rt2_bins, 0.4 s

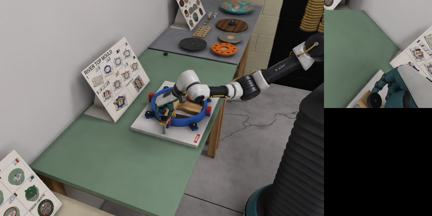R 540 -559 117, 0 0 -100, 65 -76 0, 10, tips 9 29 124, 22 64 126, 6 44 70, -10 42 62, -22 41 56. Base. Camera 1229 200 970, -53 -59 -61, -74 67 -1

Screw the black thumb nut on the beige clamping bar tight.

0 128 128 128 128 128 128 255 127 117 130 124 140 131 128 128 128 128 128 128 128 128 128 128 128 128
